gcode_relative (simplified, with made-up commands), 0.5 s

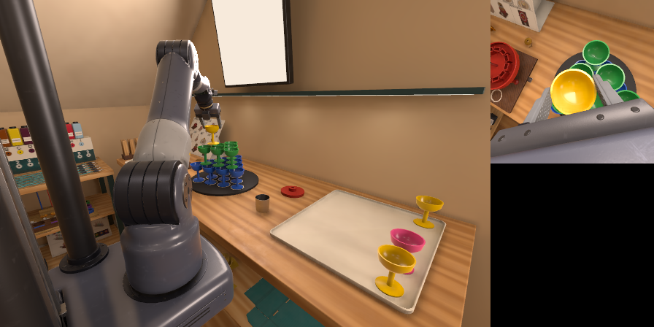R 552 533 295, 45 36 -82, 64 -77 1, 70. Base. Camera -67 -383 445, 64 70 -30, 73 -68 -2

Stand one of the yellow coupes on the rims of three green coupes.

G91 G1 X0.3 Y0.0 Z-12.9 A0.3 B-0.3 C0.0 S83.7
